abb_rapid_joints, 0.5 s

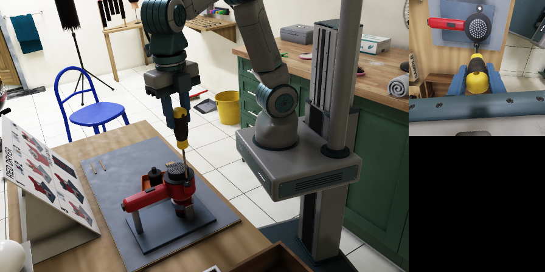R joints 0 15 46 89 -11 81 -68, 429 277 329, 0 -1 -100, -91 -42 0, 31. Torso joints 480. Base. Camera 514 949 647, -18 -86 -48, -96 25 -9
MoveAbsJ [-0.1,14.9,45.8,88.7,-11.1,81.2,-68.0], vmax, fine, tool0;
g_MoveTo 31.2;
Set_torso [480.3];
Set_base [0.0,0.0,0.0];

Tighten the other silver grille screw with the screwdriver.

MoveAbsJ [-9.2,13.5,34.2,88.7,-7.8,80.6,-0.5], vmax, fine, tool0;
g_MoveTo 21.7;
